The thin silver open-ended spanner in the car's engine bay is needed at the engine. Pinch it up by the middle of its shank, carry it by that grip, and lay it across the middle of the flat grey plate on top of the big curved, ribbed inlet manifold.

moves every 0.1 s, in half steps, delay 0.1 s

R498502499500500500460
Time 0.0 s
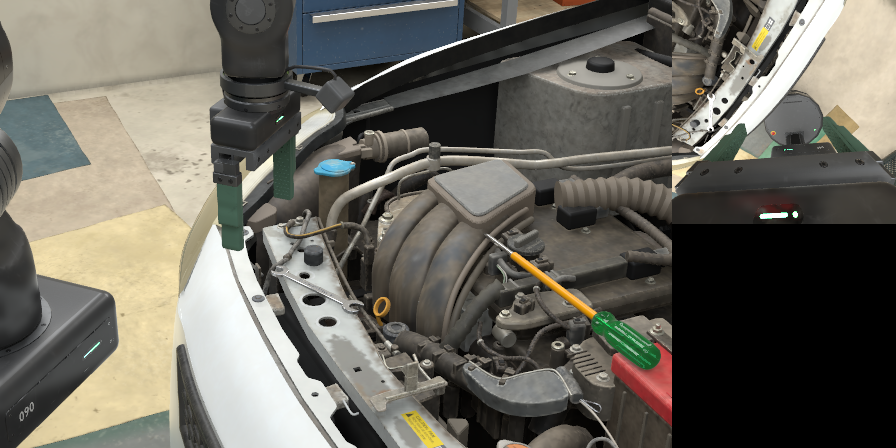C528 R481635504500600500462500407110e404527523

R500508511500502500460
R502516529499504497460
R507528552499506497460
R513540574499510497460
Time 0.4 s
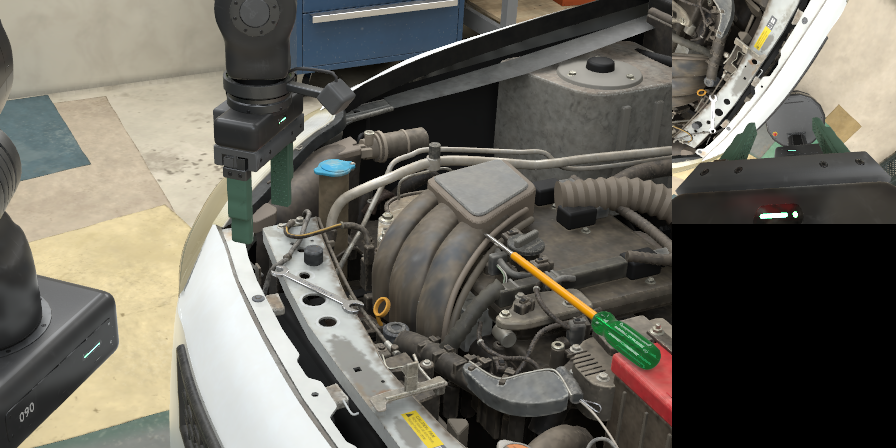C528 R482638508501600499461500408071e405527523

R516548586499512497466
R515548588500512496500
R516548586500510496500
R515548588499510497500
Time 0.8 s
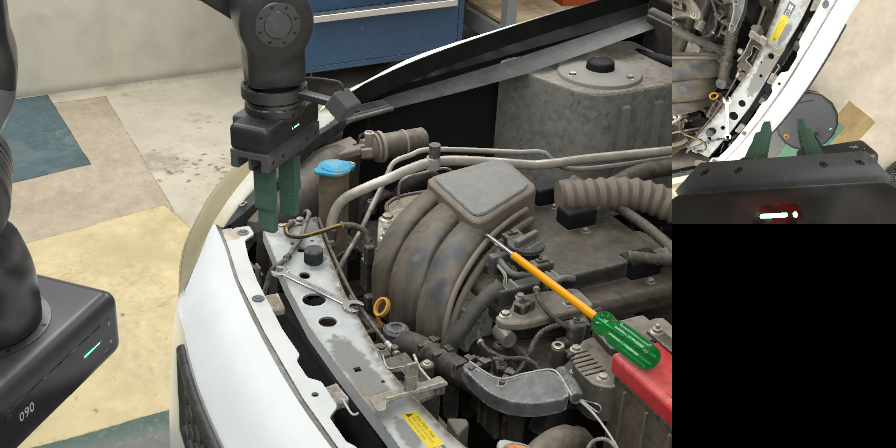C528 R485647527503600498453499412036e412528527

R517548589499512497500
R517546589500512496500
R516548586500512496500
R516550586500512496500
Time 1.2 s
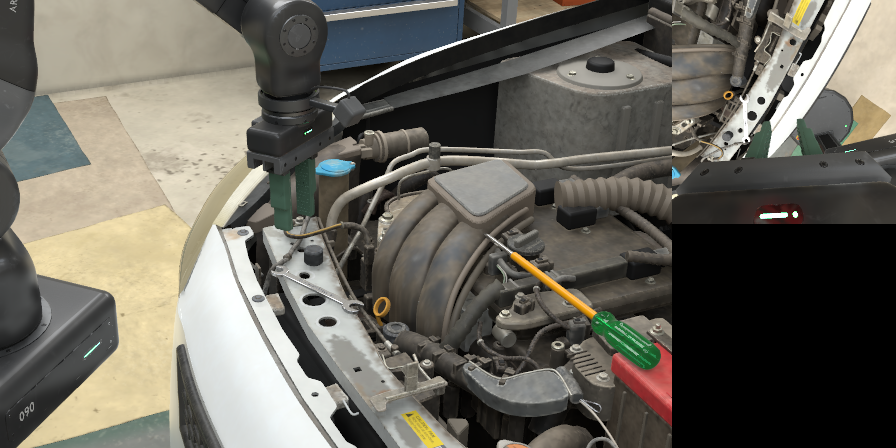C528 R489658546504600496446499416036e423531535

R517554584500512496500
R516556582500512496500
R514564576500510496500
R513572569500510496500
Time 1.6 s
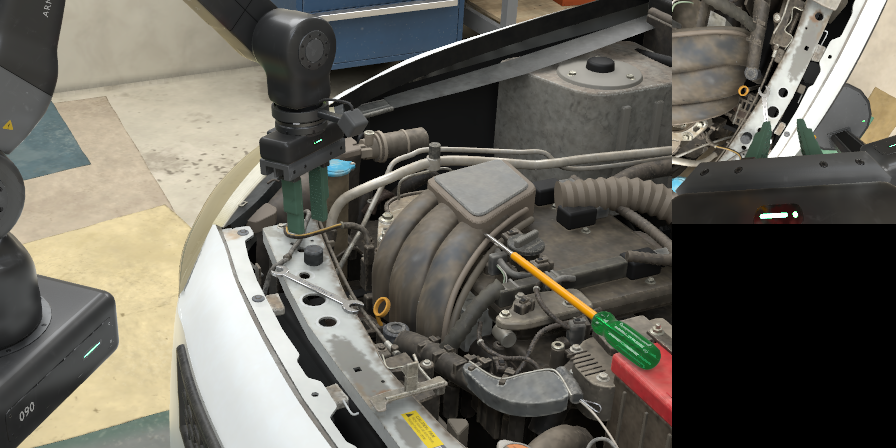C528 R492669564506600494438499421036e434537549

R511574553499510497500
R506572536501506498500
R502560521
R499546508
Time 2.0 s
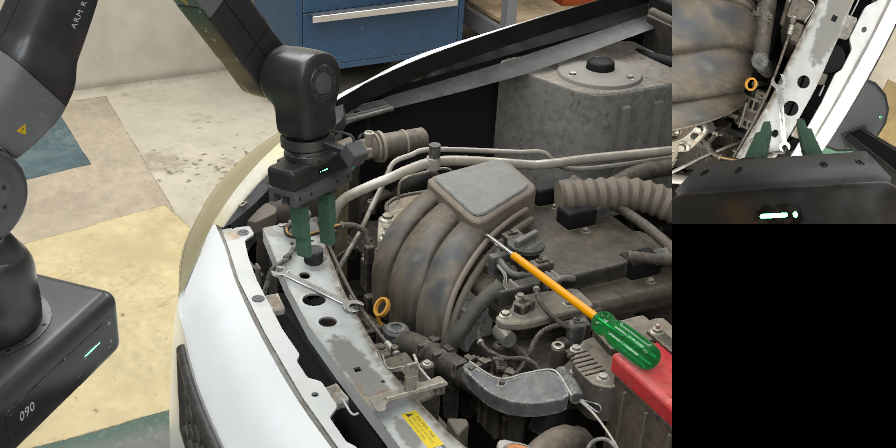C528 R494685575507599493434499425036e444546563

R499530502
R498518499
hold
hold
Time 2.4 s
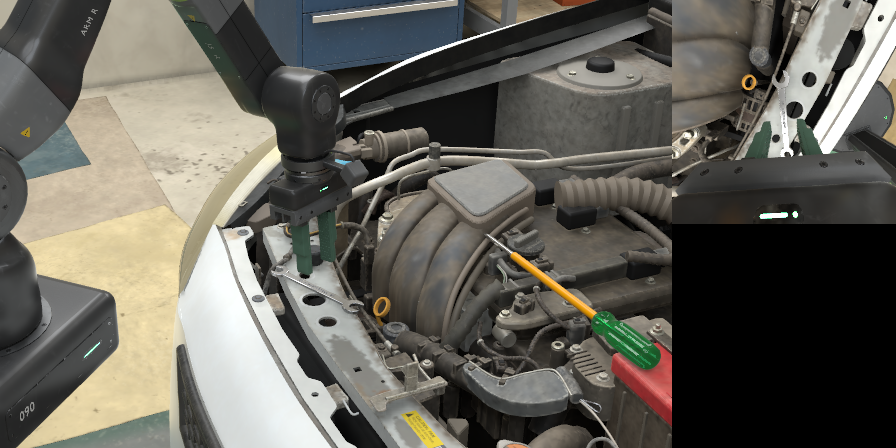C528 R495691576508599493434500425036e448551567

R498502499
R498502499500502500500
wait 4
R496500498
hold
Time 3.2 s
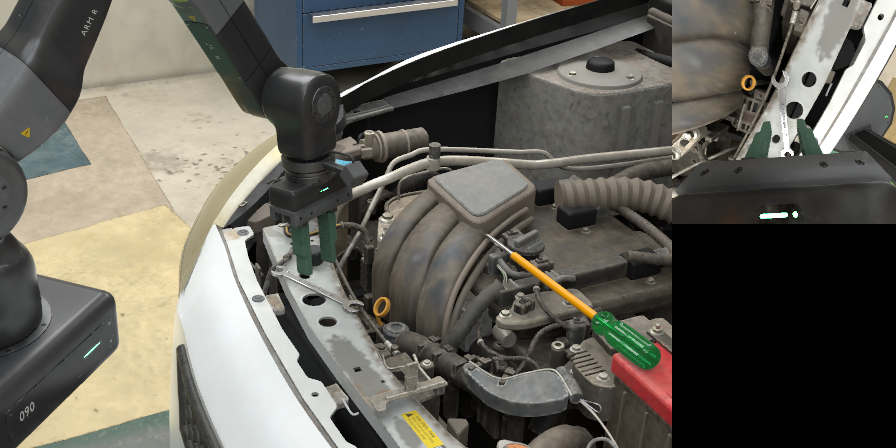C528 R495691576508599493433500425036e449551567

R496502498
hold
hold
R498504499
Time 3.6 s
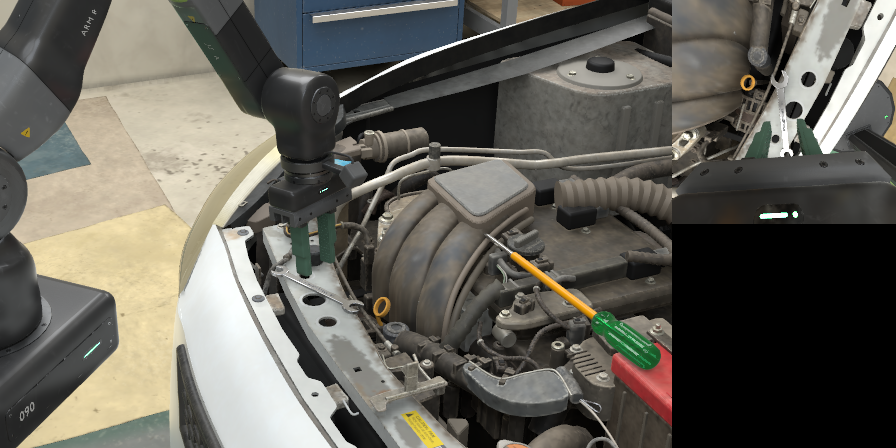C528 R494691576508599493433500425036e449551567

R497518501
R497532503
R497536503
R497532501
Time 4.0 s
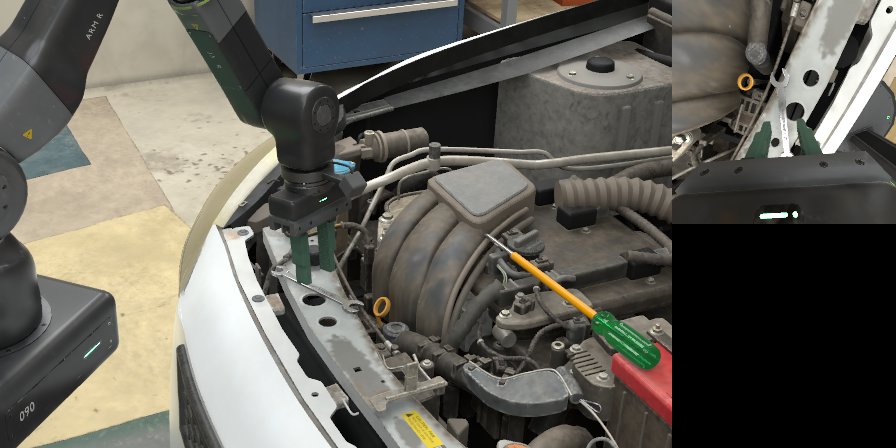C528 R494695576508599493434500425036e451553569

R498524499
R498514499
R498506499
hold
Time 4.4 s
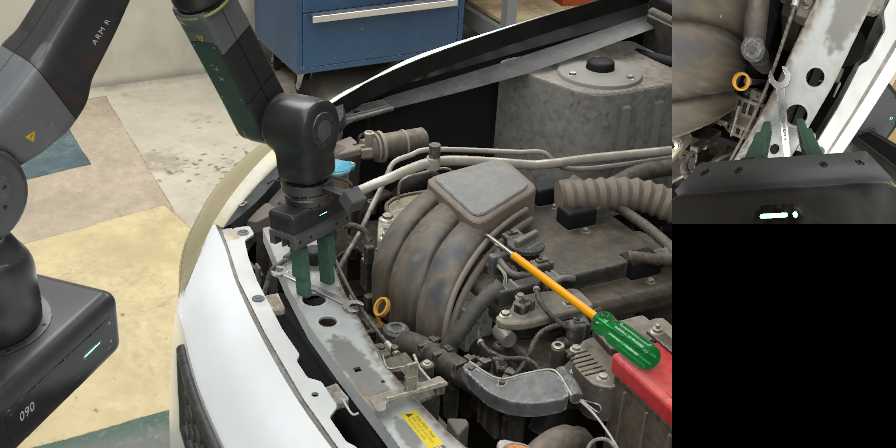C528 R494700576507599493433500425036e454557571

hold
R496500498500498500464
hold
R498502499
hold
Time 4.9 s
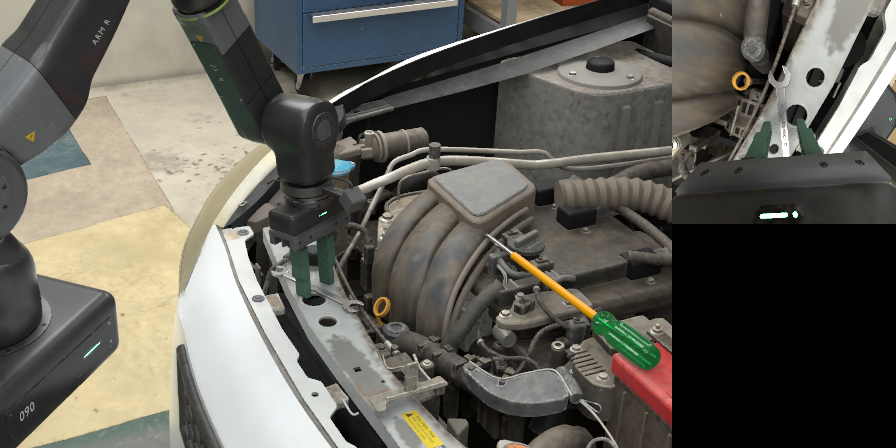C528 R494700576507599493434500425036e454557571

hold
hold
R498494499
R498482499
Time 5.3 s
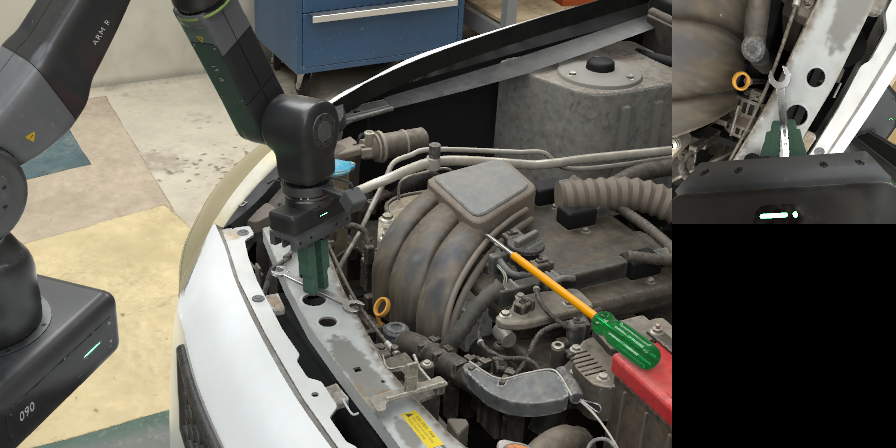C528 R494700576507599493434500425010e454557572

R496468498
R496456498
R497462501
R497482501
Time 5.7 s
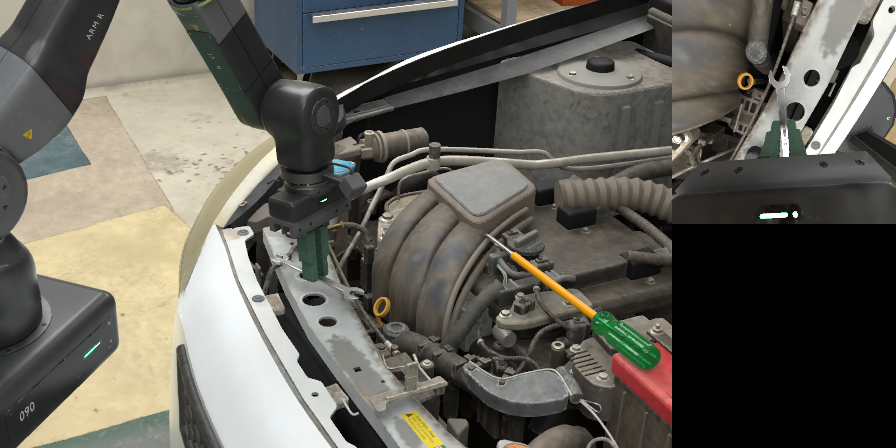C528 R494694576508599493434500425010e450553568

hold
hold
R507482503
R517460510
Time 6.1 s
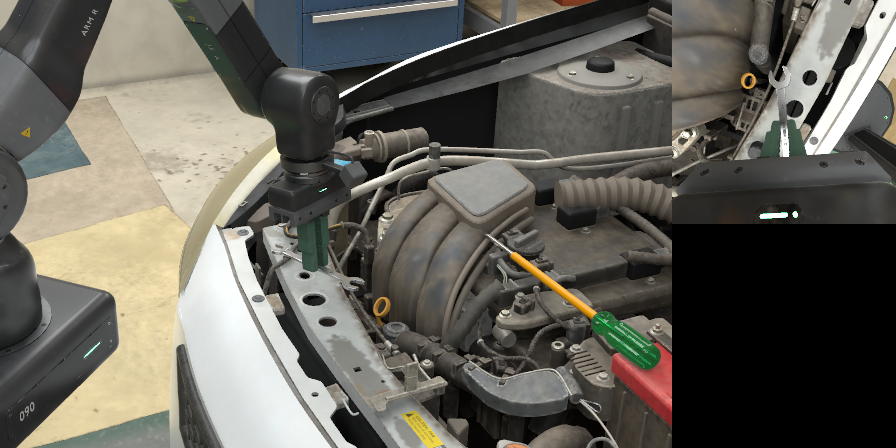C528 R494691576507599493434499425010e449551567

R532436517
R542422523
R555422529
R563434535
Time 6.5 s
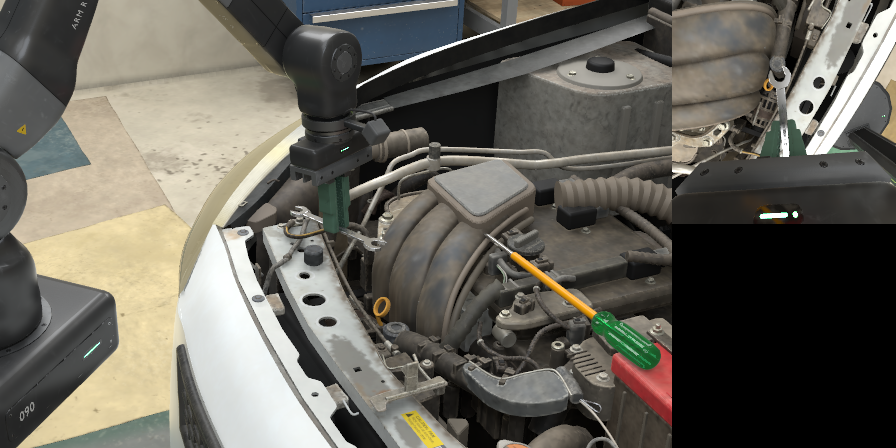C528 R502676581507599493434500425010e444546563

R574450540
R581464545
R584480547
R586492548
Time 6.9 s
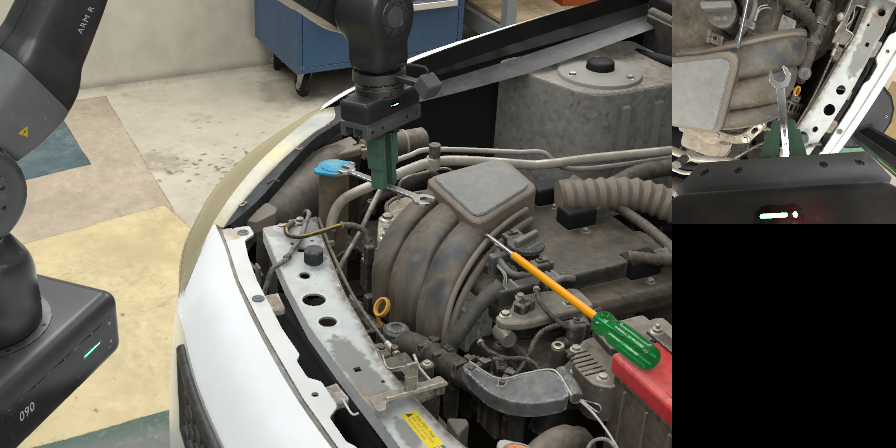C528 R519666591507599493434499425010e448549564

R588498548
R588500548
R588506548
R584512547
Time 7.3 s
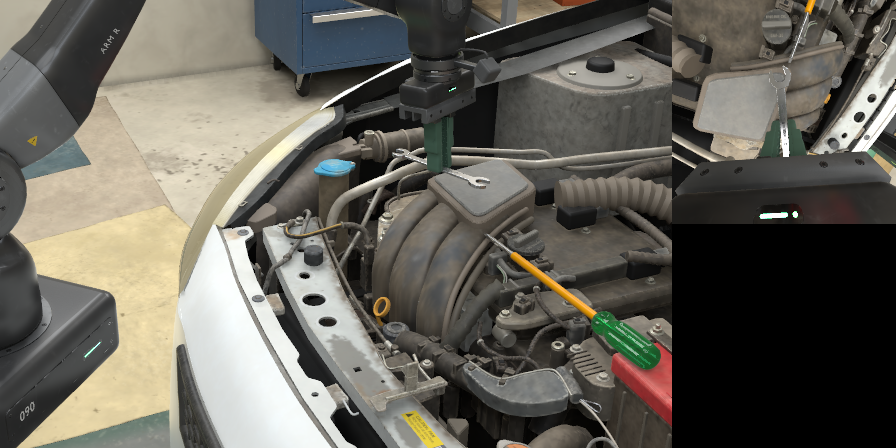C528 R539665602507600493434499425010e459561570

R572522539
R555530529
R534534517
R516532509
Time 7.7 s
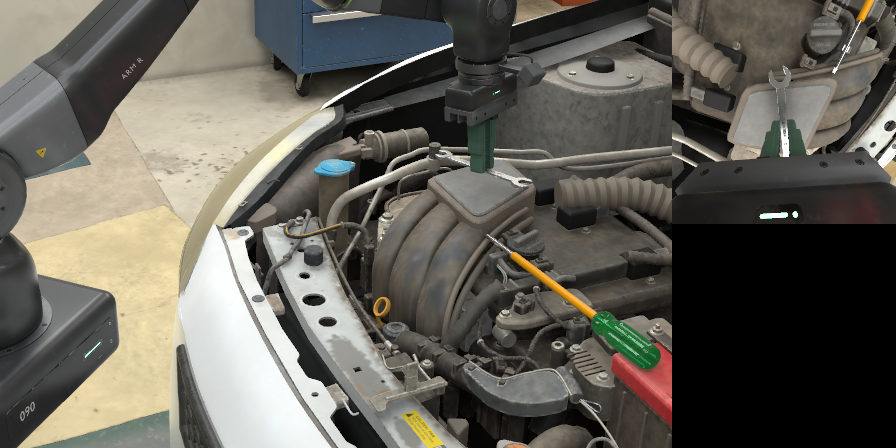C528 R554671610507599493434499425010e470577577

R504522502
R500514500
R498506499
hold
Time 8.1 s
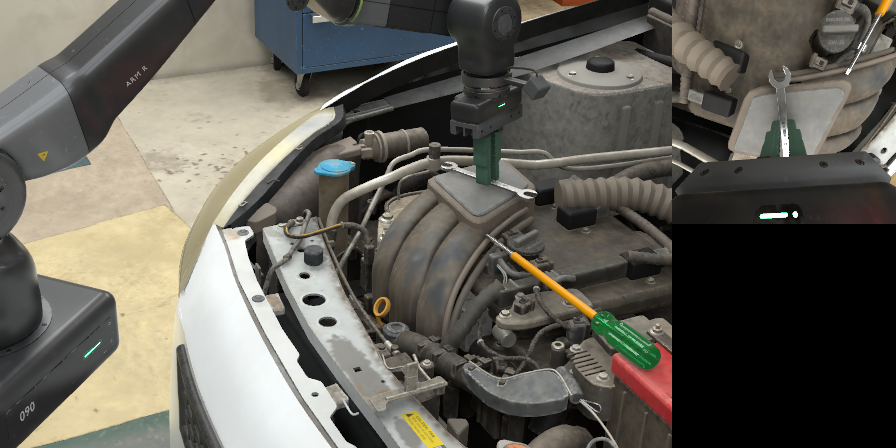C528 R555675611507599493434500425010e472581579

R496500498
hold
R496500498501500498526
hold
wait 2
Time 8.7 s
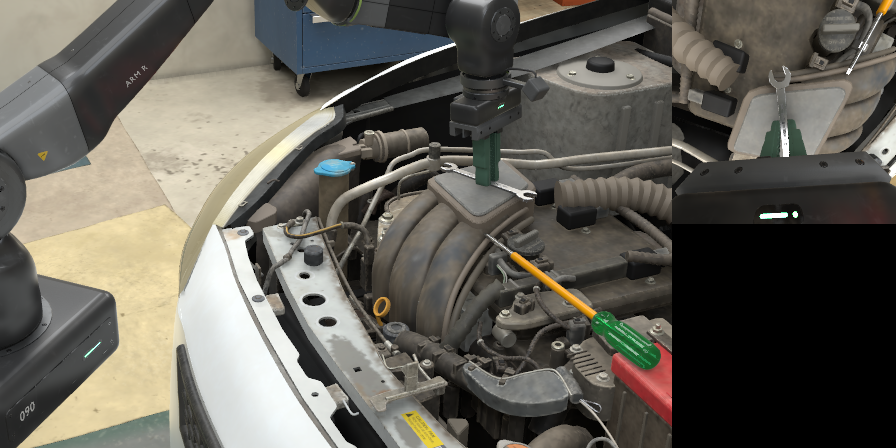C528 R555676611508599493434500425010e472581578

hold
hold
R498496499500500500540
R496482498500500500540
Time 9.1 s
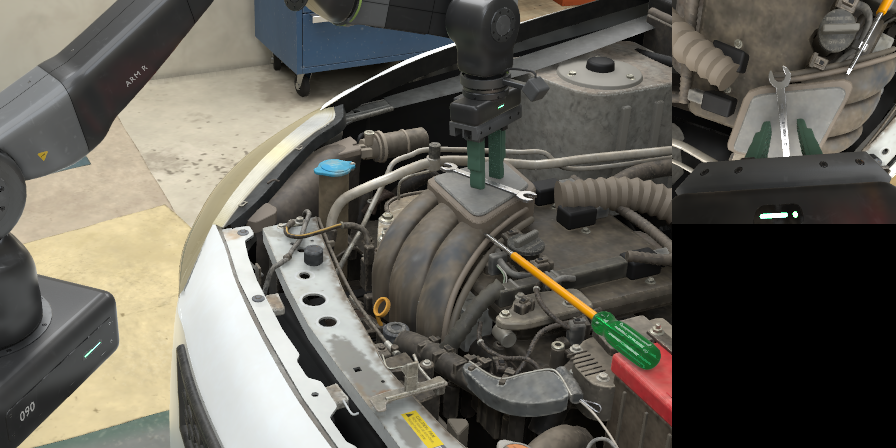C528 R555676611508599493434500425036e472581578

R495464498500500500540
R485440493500500500534
R475424487
R464418482
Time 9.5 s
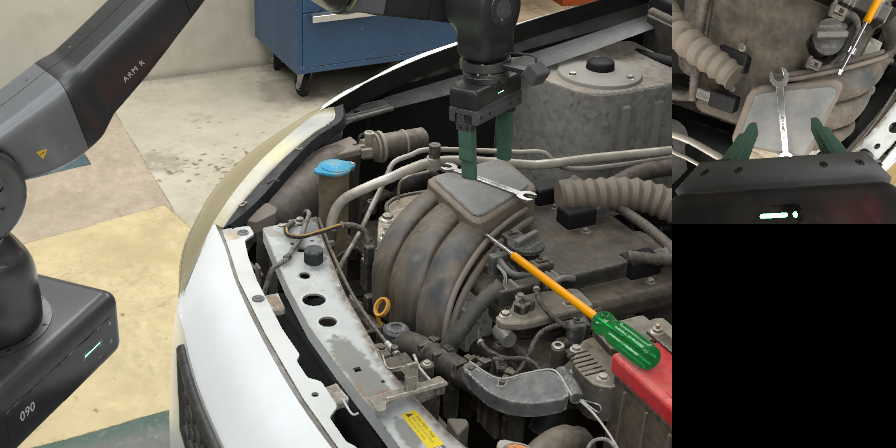C528 R554668610508599493434500425076e470577577

R457422478
R459438479
R468458483
R483480490
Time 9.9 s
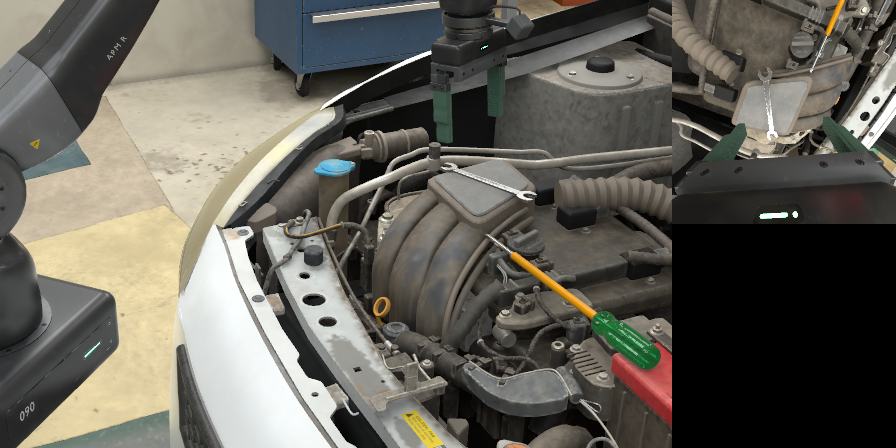C528 R546652606508599493434500425110e462564572

hold
hold
hold
hold
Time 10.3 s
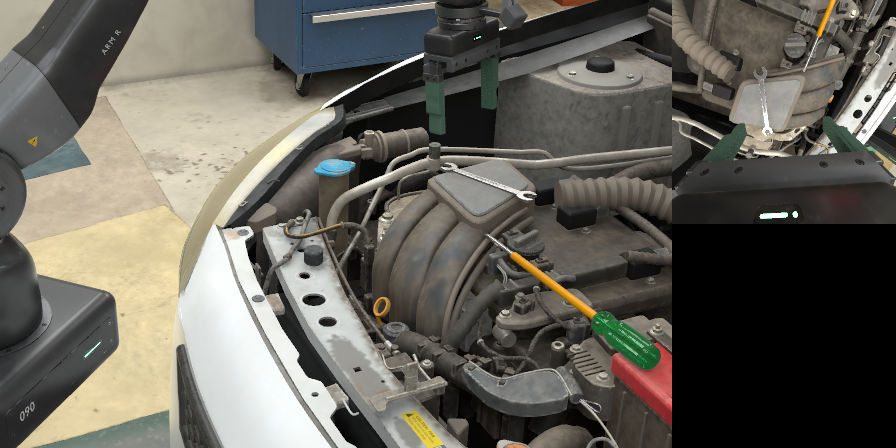C528 R544649605508599493434500425110e460561570

hold
hold
hold
hold
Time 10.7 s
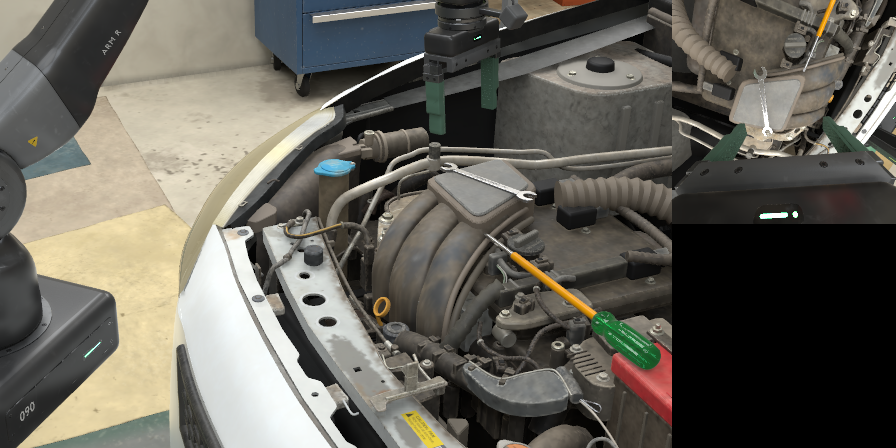C528 R544649605508599493434500425110e460561570

hold
hold
hold
hold
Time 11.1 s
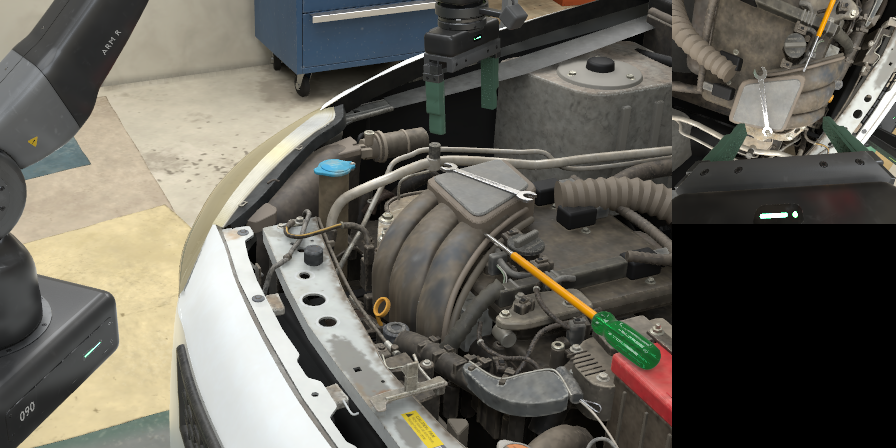C528 R544649605508599493434500425110e460561570

done
